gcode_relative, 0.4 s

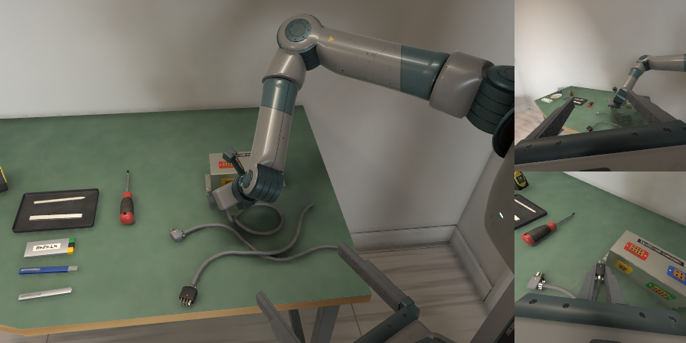R 602 -444 37, 32 -63 -71, -89 -45 0, 20. L 530 46 349, 35 -93 -8, -92 -36 13, 128. Camera 688 404 886, -16 -73 -67, -98 19 4

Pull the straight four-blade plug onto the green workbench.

T1 G91 G1 X1.1 Y-0.4 Z-5.1 A0.1 B0.3 C0.6 S0.0
T2 G91 G1 X0.0 Y0.1 Z0.0
